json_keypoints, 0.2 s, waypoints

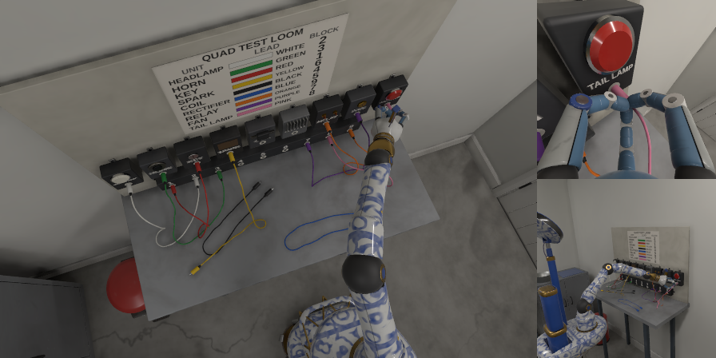R 754 -295 183, 69 -60 -40, -72 -56 -40, 0, tips 0 -4 130, 8 5 134, -8 5 134. Base. Camera 325 255 1225, 30 -10 -95, -31 -95 0
{"arm": {"points": [671.1, -223.4, 231.8, 761.4, -289.5, 187.3, 747.0, -300.8, 179.3], "thumb": [0.0, -4.3, 130.2], "index": [8.2, 5.1, 134.2], "middle": [-8.3, 4.8, 134.3]}, "base": [0.0, 0.0, 0.000]}

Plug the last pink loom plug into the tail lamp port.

{"arm": {"points": [677.9, -224.5, 227.0, 774.6, -285.2, 185.7, 748.0, -306.2, 170.9], "thumb": [0.0, 9.0, 119.1], "index": [-17.9, -10.0, 107.2], "middle": [17.6, -10.1, 107.2]}, "base": [0.1, -0.1, 0.000]}
